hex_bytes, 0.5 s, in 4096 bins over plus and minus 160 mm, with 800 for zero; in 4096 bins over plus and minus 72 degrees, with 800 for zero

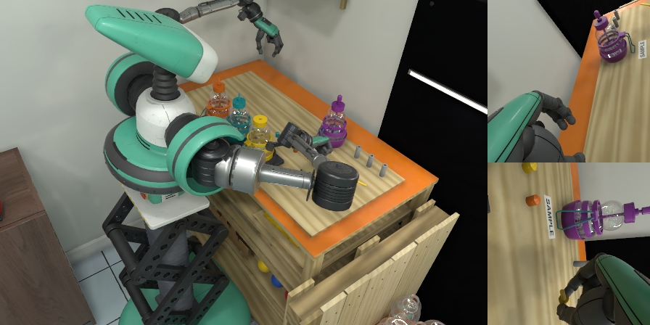R 288 918 1031, 54 81 -24, 41 -1 91, 3, tips 15 35 124, 16 62 125, 6 44 66, -10 41 59, -22 41 53. L 110 753 1521, 0 100 0, -97 0 26, 40, tips 15 -19 124, 23 -74 125, 6 -74 125, -10 -40 66, -21 -39 59. Base. Camera 1848, 1 66 75, 100 -2 0

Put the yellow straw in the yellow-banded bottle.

6D97EB5E97E59F47D0FFF800800800800800800800800800800800800800800800800800800800800800954800800800800800800800800800800800800800800800800800800
